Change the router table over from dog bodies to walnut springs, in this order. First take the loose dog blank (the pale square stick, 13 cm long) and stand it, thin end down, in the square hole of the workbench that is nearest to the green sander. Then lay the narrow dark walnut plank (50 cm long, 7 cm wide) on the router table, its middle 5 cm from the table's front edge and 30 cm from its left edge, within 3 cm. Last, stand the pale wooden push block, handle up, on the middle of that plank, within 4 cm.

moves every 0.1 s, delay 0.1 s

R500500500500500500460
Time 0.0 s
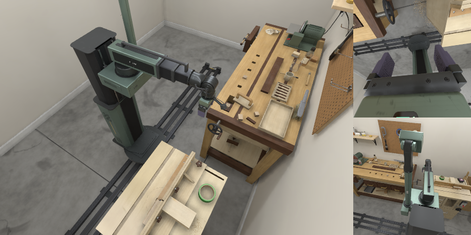C554 R540714416500600500447500415094e518666428

R503500493498501497460
R507499483496502493460
R511498467492503486460
R516494450488505480460
R516488440485506477460
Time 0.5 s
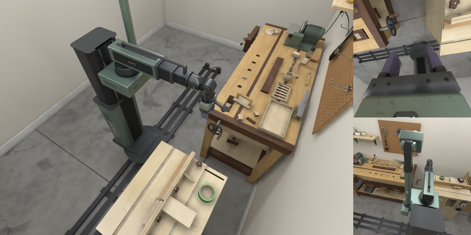C554 R545713402519597488443501418054e515666421

R514483437483507477460
R509482447484506480460
R505485463488504486461
R502490479493502492500
R501495492
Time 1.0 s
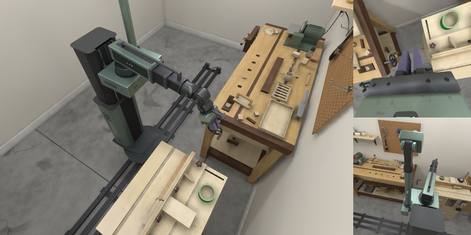C554 R549706378544583464436500423000e508666411

hold
R500500500
hold
B500498500
B500492500
B500484500
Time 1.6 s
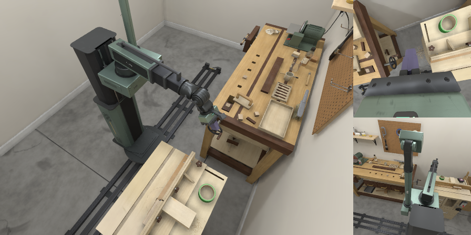C554 R548706376544582464436500423000e508666410

B500475500
B500468500
B500461500
B500454500
B500448500
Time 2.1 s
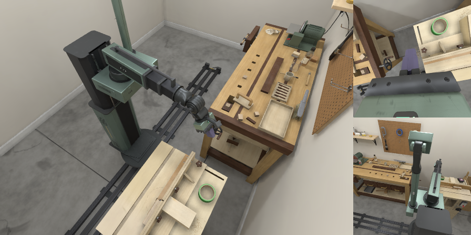C554 R538706360544582464436500423000e498666394

B500443500
B500439500
B499435500
B499433500
B500431500
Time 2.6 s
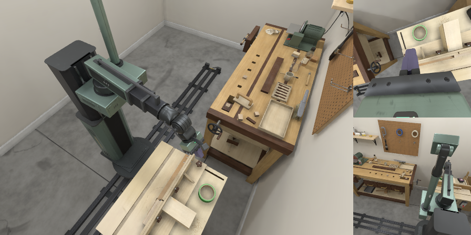C554 R520706331544582464436500423000e479666365

B500430500
B500430501
B500432501
B500434500
B500436500
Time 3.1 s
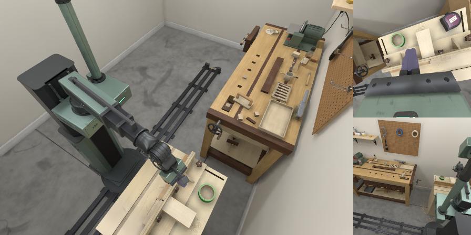C554 R502706302544582464436500423000e459666333

B500440500
B500444500
B499450500
B499456500
B500463500
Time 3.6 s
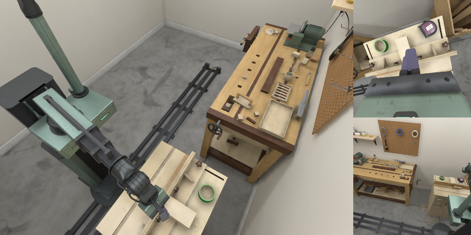C554 R484706274544582464436500423000e443666308

B500470500
B500478500
B500486500
B500494500
hold
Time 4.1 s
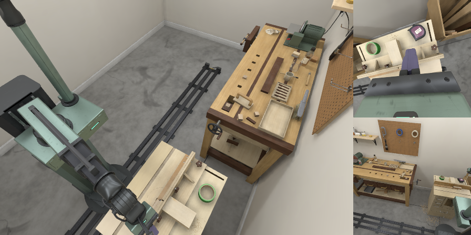C554 R478706265544582464436500423000e438666299

hold
R494505504503499504500
R487510509506498509500
R478515517510496516500
R470517524513495521500
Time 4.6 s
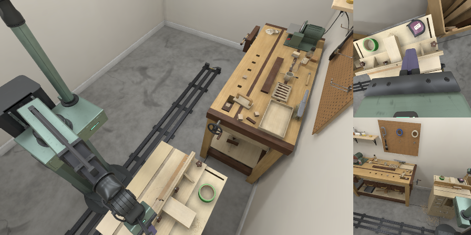C554 R475709268537588470438499422000e437666299

R465515527516495523500
R464511527516494523500
R472506521513495518500
R482502514509497513500
R491501507505499507500
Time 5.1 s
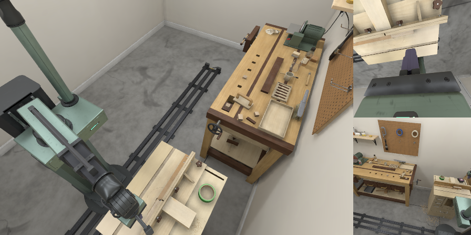C554 R458714281504600497446499416000e437666299

R497500503
hold
R500500500
hold
hold
R500501500
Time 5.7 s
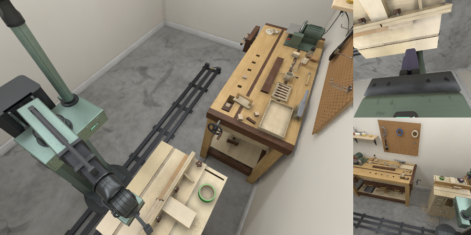C554 R457714282500600500447500415000e438666299

R500505500e500505499
R500511500e500511499
R500516500e500516499
R500521500e500519499
R500525500e500521499
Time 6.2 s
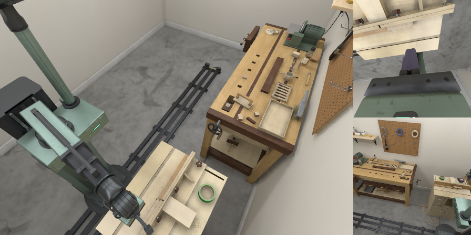C554 R457721282500600500447500415000e438672299

R500528500e500522499
R500528500e500522499
R500528500e500522499
R500528500e500522499
R500529500e500522499
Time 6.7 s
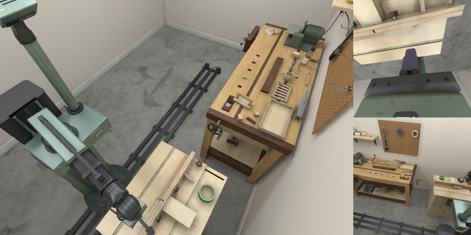C554 R457734282500600500447500415000e438685299

R500529500e500522499
R500528500e501522499
R500528500e501522500
R500529500e501522500
R500529500e501522499
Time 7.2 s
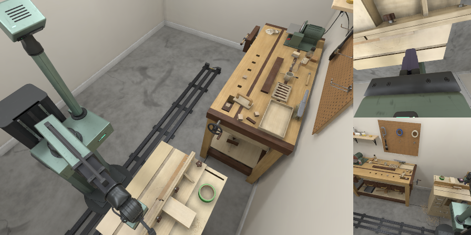C554 R457747282500600500447500415000e438697299

R500529500e500522499
R500528500e500522499
R500528500e501522499
R500528500e501522500
R500527500e501522500
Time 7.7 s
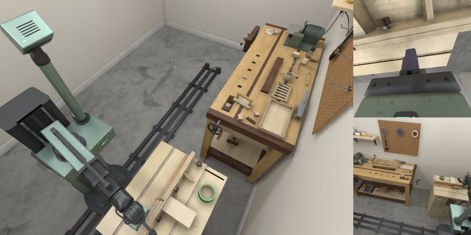C554 R457759282500600500447500415000e438710299

R500523500e501522499
R500517500e501517499
R500508500e501508499
hold
hold
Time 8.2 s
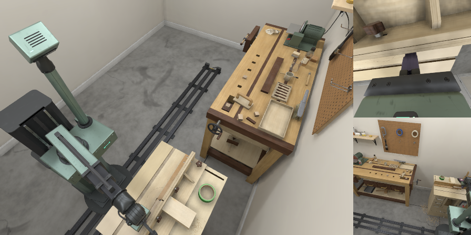C554 R457766282500600500447500415000e437717299

R502499500
R503500499
R503500499501499500500
R503500500
hold
hold
